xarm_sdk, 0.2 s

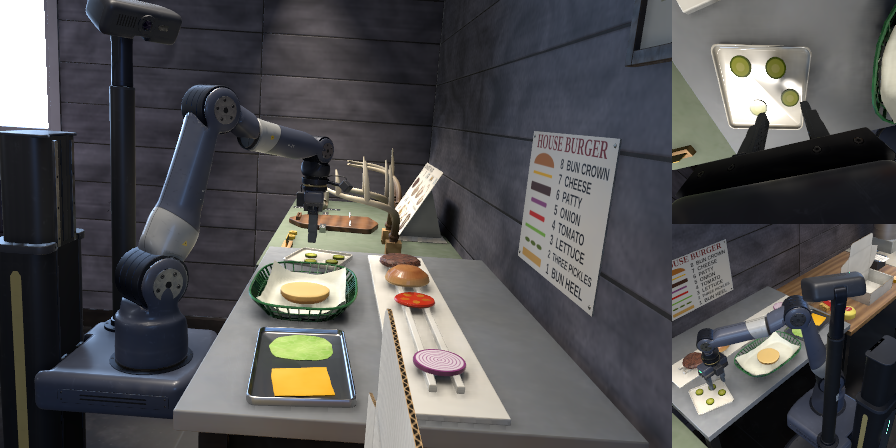R 356 355 74, 1 -1 -100, 2 -100 1, 48. Base. Camera 444 -1068 391, -2 98 -19, 100 3 6
arm.set_servo_cartesian([356.0, 355.1, 74.3, 179.4, -0.4, 1.2])
arm.set_gripper_position(370)
base.move(0.0, 0.0, 0.0)

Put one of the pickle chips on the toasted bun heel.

arm.set_servo_cartesian([355.6, 396.1, 69.2, 179.8, -0.4, 1.2])
base.move(0.1, 0.0, 0.0)
